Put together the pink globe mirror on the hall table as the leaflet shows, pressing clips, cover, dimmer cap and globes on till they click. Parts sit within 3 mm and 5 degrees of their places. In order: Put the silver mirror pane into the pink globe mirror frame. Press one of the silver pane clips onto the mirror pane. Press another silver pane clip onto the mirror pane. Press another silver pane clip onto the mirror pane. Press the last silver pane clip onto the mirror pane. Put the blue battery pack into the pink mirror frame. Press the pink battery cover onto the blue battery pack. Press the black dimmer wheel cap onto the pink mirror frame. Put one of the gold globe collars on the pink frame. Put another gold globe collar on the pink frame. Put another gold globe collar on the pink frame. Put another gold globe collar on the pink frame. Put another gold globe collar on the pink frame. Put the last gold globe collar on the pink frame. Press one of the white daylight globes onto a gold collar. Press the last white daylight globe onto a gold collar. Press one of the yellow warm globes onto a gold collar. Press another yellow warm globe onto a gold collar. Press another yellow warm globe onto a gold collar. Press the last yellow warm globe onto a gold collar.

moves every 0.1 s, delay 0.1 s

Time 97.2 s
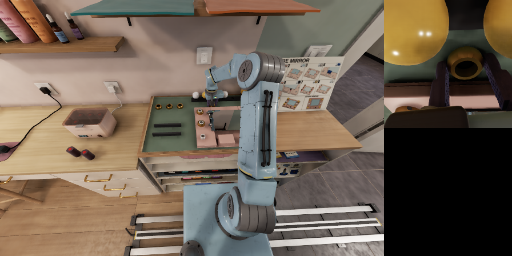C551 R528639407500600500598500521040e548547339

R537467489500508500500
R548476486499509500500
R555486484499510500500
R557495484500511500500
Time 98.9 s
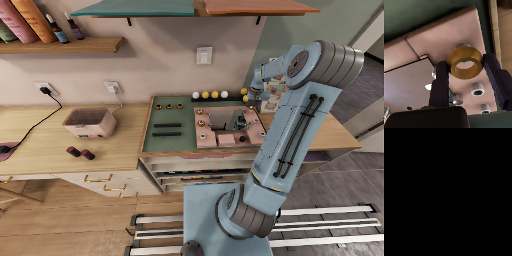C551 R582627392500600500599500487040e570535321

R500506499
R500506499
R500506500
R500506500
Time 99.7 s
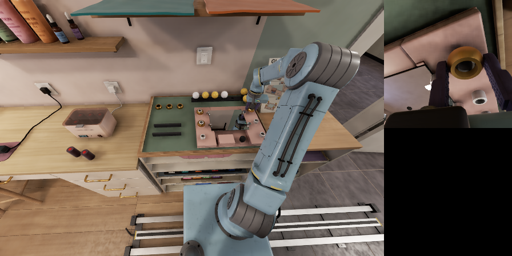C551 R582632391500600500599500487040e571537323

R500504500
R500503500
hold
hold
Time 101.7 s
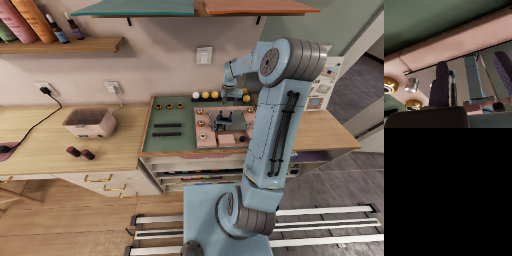C551 R541626397501600500599500487051e552535326

R443500508
R444500507
R444501507
R444501507
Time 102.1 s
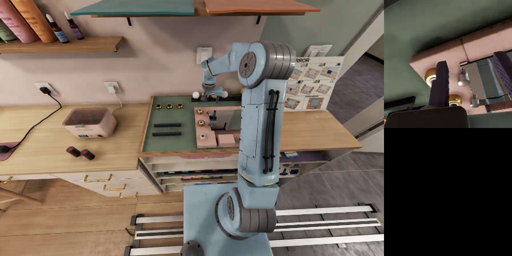C551 R519626400501600500599499487051e543537329

R444502507499500501500
R443503508
R444506508
R447507507
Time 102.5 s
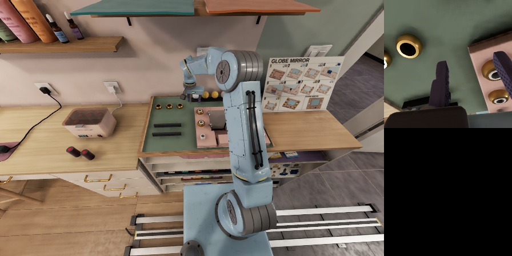C551 R494627403500600499599500487051e530544335

R453510506
R466513504
R482511502
R493505501
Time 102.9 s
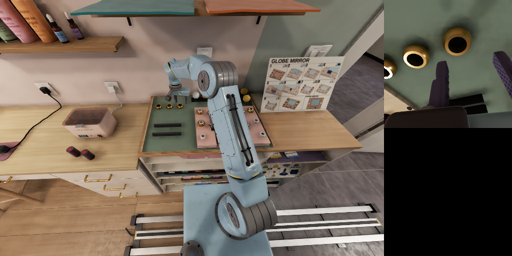C551 R476631405500600500599500487051e518552340

hold
R500500500
hold
R500505502
R500513506
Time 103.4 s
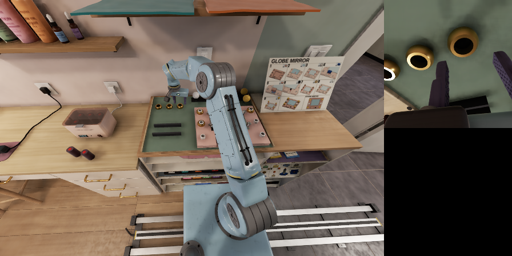C551 R475632406500600500599500487051e517554340

R499518507
R499519504
R501514501500501500460
R503508500500501500460
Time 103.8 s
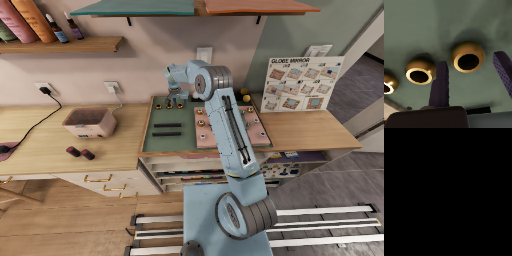C551 R475640408500600500599500487051e516558344

R502501499500500500460
R501500500500500500460
R500500500
hold
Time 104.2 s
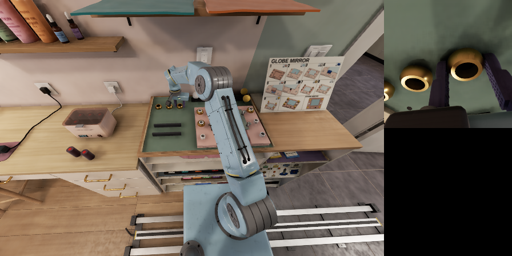C551 R476641408500600500599500487040e516558344

hold
hold
hold
R503487495e507490496
R507474488e511479488
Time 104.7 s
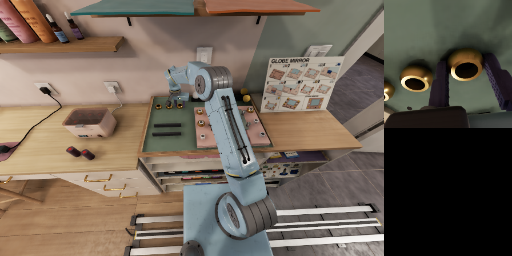C551 R476640407500600500599500486040e516558343

R514467474
R518469461500499500500
R523476453
R526487449
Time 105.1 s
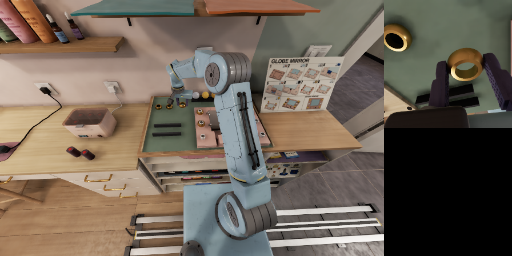C551 R484626392499600501599501487040e525540330

R527494447
R527497446500500499500
R528501445
R528502446
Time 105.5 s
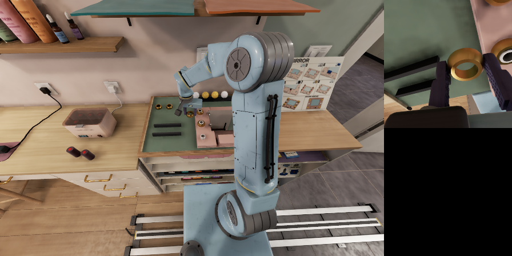C551 R494624371500600501599500486040e531529316

R527504448
R526505450
R521506460
R515506471
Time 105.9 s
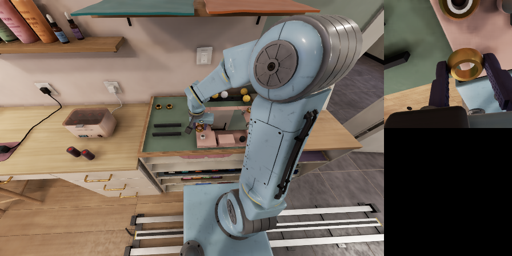C551 R506626349500600501599501486040e536520298

R508504485
hold
R500500500
hold
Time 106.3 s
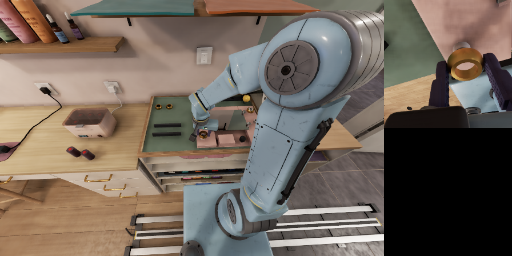C551 R509627343500600500599500486040e537518293

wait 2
R500501501
R500503501
R499505502
R499506501
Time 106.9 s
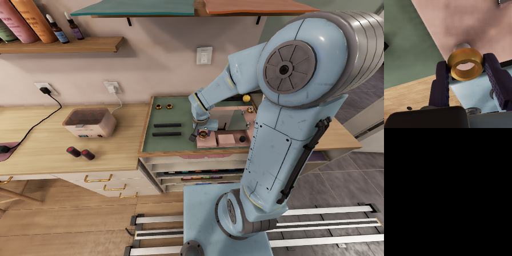C551 R509628343500600500599500486040e537519293

R500506501
R500505500
R500505500
R500506500
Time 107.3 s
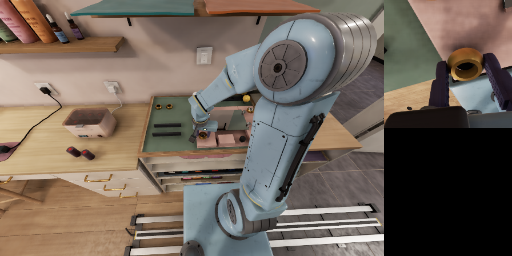C551 R508631344500600500599500486040e537519296

R500506500
R500506500
R500505500
R500503500
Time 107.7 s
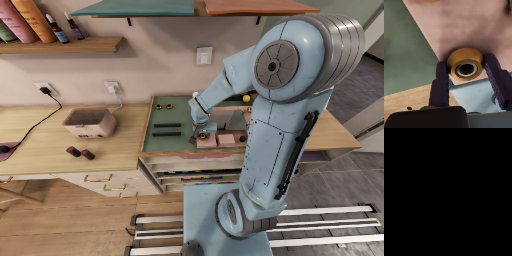C551 R508633344500600500599500486040e536520298

hold
R500501500
hold
R500500500
hold
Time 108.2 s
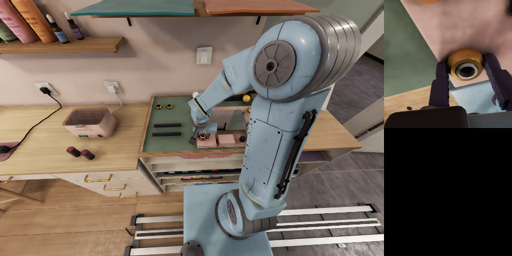C551 R508634344500600500599500486040e536520299

R500500500500500500514
R500500500500500500507
hold
hold
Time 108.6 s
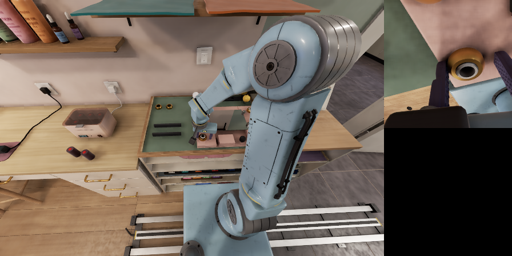C551 R508634344500600500599500486054e536520299

hold
hold
hold
hold
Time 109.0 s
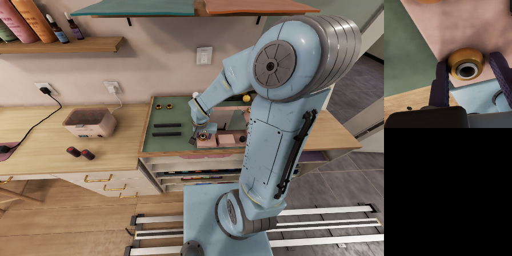C551 R508634344500600500599500486047e536520299

hold
R499499500
R497494501
R496483503
R490477511500500500504
R479484526
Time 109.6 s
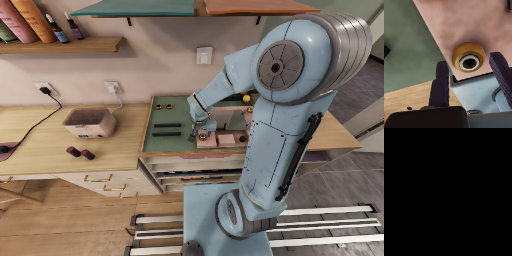C551 R507629345500600500599500486048e536520296

R468493539
R464498544
R465499543e486520539
R464499545
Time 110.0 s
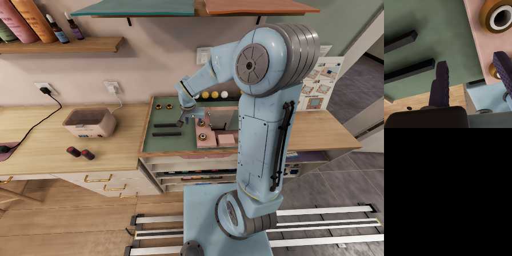C551 R491626364500600500599500486051e530526311

R464500545
R464501543
R464501544500500501500
R465502544
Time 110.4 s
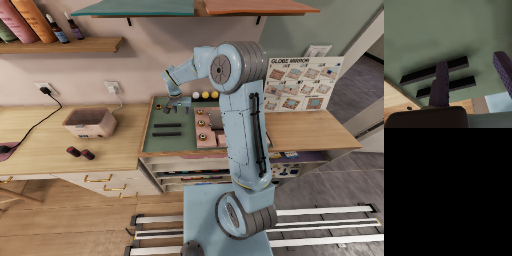C551 R478626381500600500599499487051e524535322

R465505544
R466508543
R471510537
R479514527
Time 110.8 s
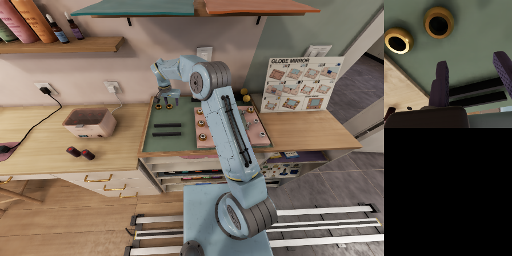C551 R463628400500600500599500487051e512551336

R487513516
R494507507
R499501502
hold
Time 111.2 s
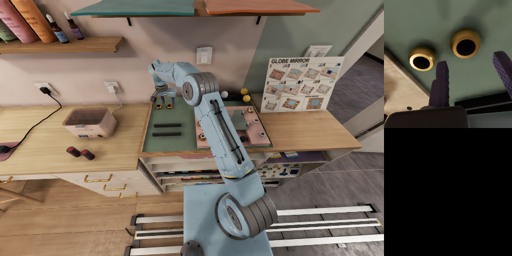C551 R457632406500600500599500487051e506562342

hold
R501509502
R501518504
R501521504
R501516502500501500460
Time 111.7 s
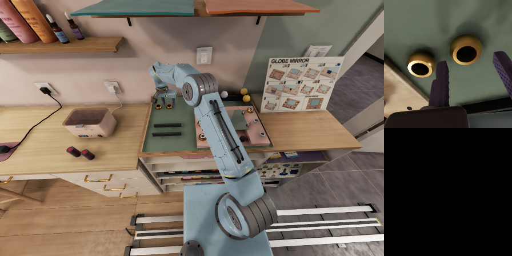C551 R458636407500600500599500487051e505564343

R501510500500501500460
R502504500500500500460
R502500499500500500460
R501500500500500500490
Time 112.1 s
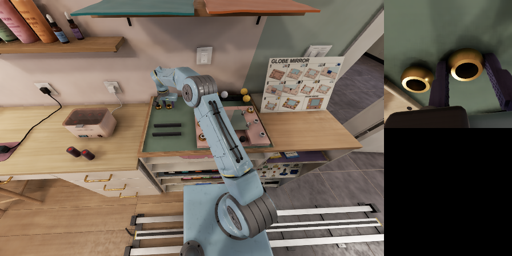C551 R458641407500600500599500486041e505566345

R500500500500500500490
R500500500500500500490
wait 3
R507488497
R517476495
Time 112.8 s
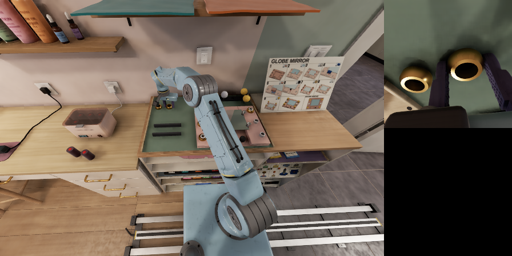C551 R459641407500600500599500486040e506566344

R532471490
R546474486
R554479483500499500500e541462482
R557485483
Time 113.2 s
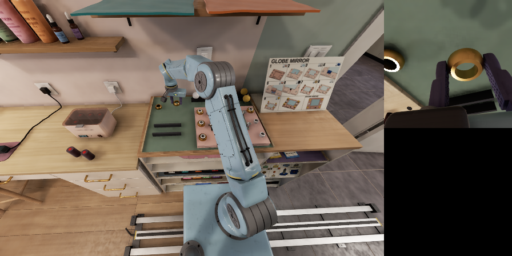C551 R475629402500600500599500486040e515552339

R558491483
R559493482
R557496482
R557497483
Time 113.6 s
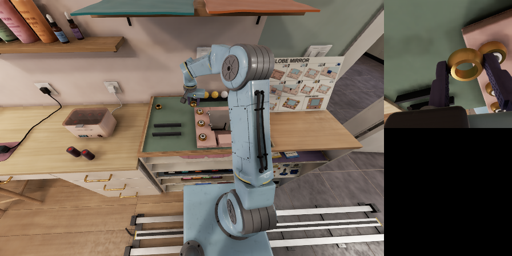C551 R500625394500600500599500487040e532539330

R559498483
R558499483
R558500483
R558500483500500499500
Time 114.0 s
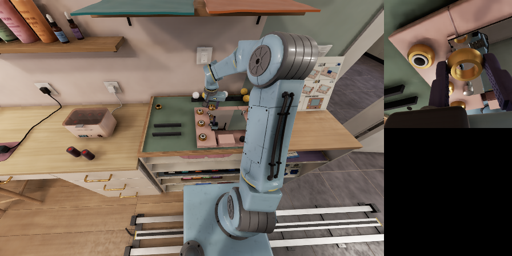C551 R526624386499600500599501487040e545531321

R557501483
R558502482
R560502483
R559503483
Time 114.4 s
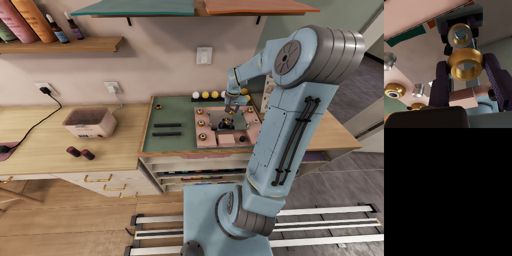C551 R552625379500600500599500487040e554527313

R558504483
R554504484e523500490
R545504487
R533504490
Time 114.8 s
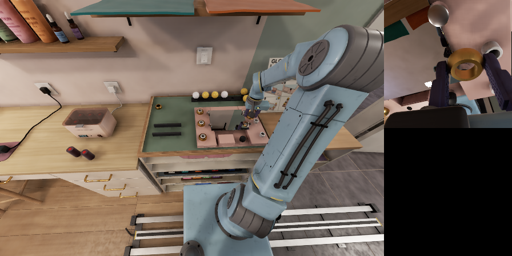C551 R576626371500600500599500486040e564526308

R516503495
hold
hold
hold
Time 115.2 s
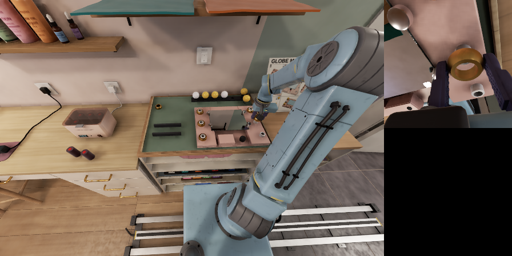C551 R583627369500600500599500487040e568526306

hold
R500502500
R500504499
R500505499
R501505499
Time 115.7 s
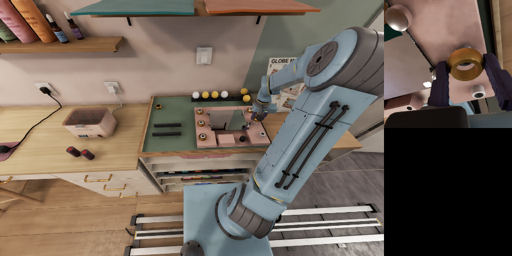C551 R582629369500600500599500486040e568526307

R501506500
R500506500
R499506500
R500506500
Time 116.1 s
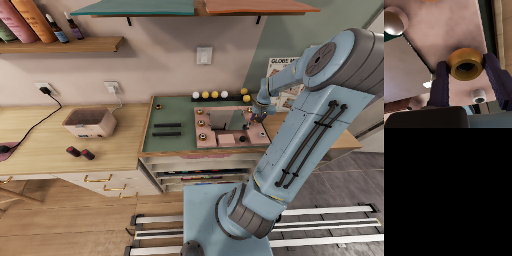C551 R583631369500600500599500487040e568527308

R500506500
R500505500
R500504500
R500503500
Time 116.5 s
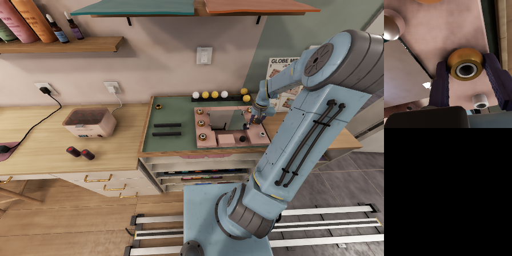C551 R583633369500600500599500486040e569528309

hold
hold
R500500500500500500515
R500500500500500500506
hold
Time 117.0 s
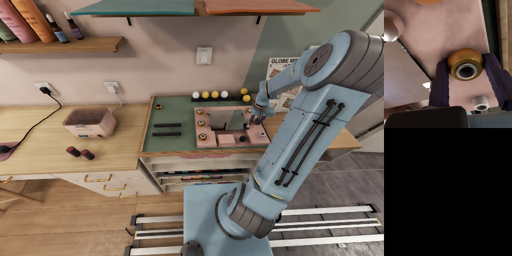C551 R583634369500600500599500486041e569528310

hold
hold
R499499500
R497496501
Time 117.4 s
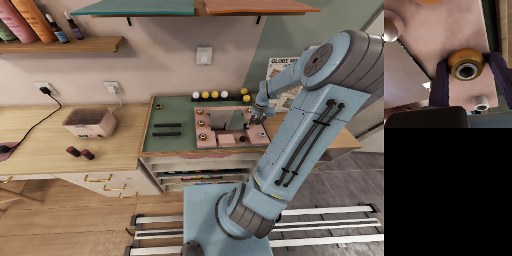C551 R583634369500600500599500486046e569528310

R493483501500499500500
R486473503500497500505
R468476506500494500500
R450486511500491500500
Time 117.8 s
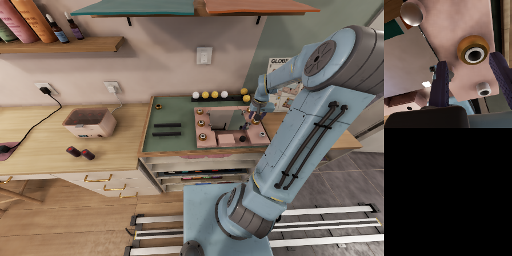C551 R578626370500600500599500490050e566526307

R441492513500489500500
R439496513500489500500
R438498514500489500500
R439499514500489500500
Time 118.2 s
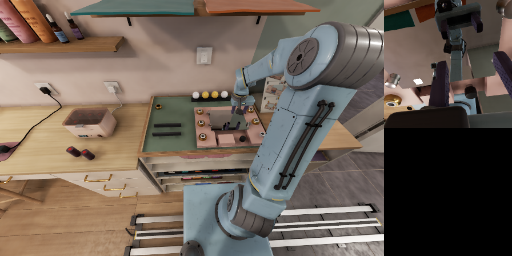C551 R552623376501600500600499506051e557525308

R439499513500489501500
R440499513500489501500
R440499513500489500500
R438500513500489500500e481512522
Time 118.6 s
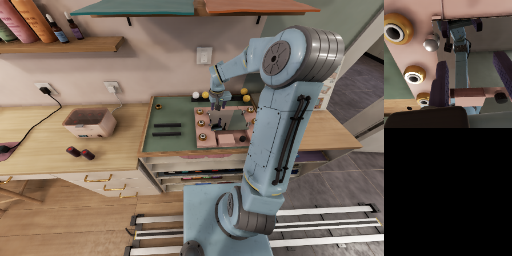C551 R525622382500600500597500522051e549527315

R440500513500489501500
R441500513500489501500
R439501513500489500500
R440502513500489500500
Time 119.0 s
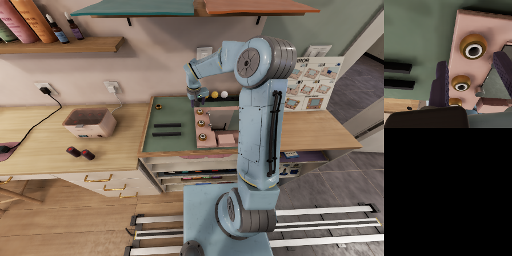C551 R499623388500600499592500539051e539534324

R440502514500489501500
R440503514501489501500
R441505513501489501500
R441507513500490500500
